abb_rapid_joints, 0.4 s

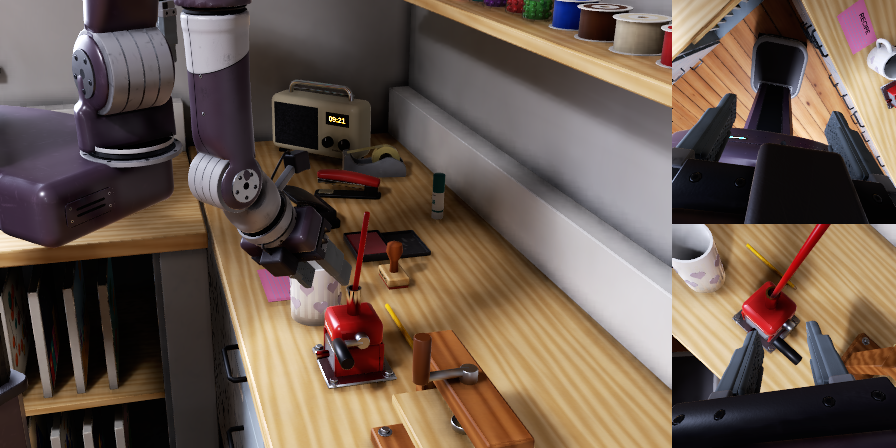R joints 109 8 61 110 84 42 -23, 132 -439 181, 65 -17 -74, 8 -96 28, 45. L joints -41 1 5 118 0 56 41, 285 -5 399, 0 0 -100, 0 -100 0, 94. Torso joints 871. Camera -677 -944 645, 79 48 -38, 52 -86 0
T_ROB_R: MoveAbsJ [108.7,7.8,60.8,110.0,84.3,42.1,-23.1], vmax, fine, tool0;
T_ROB_R: g_MoveTo 45.1;
T_ROB_L: MoveAbsJ [-40.5,0.9,5.3,118.3,0.0,55.5,40.5], vmax, fine, tool0;
T_ROB_L: g_MoveTo 94.0;
Set_torso [871.2];

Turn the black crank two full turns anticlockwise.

T_ROB_R: MoveAbsJ [111.2,5.0,74.0,97.8,87.1,38.1,-53.3], vmax, fine, tool0;
